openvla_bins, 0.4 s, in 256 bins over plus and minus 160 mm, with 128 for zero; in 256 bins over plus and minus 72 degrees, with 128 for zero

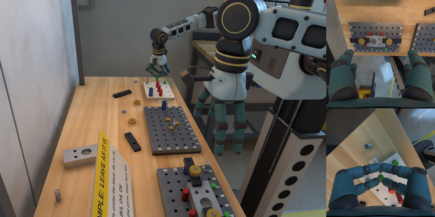R -26 -171 1232, -2 80 60, 90 28 -34, 0, tips 19 -7 108, 19 6 107, -19 11 109, -19 -11 109. L 110 41 482, -8 86 50, -18 -50 84, 112, tips 19 66 131, 19 -66 131, -19 -66 131, -19 66 131. Base. Camera 516, 9 -86 -50

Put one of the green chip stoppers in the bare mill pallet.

128 125 125 128 128 128 0 128 128 128 128 127 128 128 126 128 128 129 128 128 128 128 128 128 128 255 128 128 128 128 128 128 128 128 128 128 128 128 128 128 128
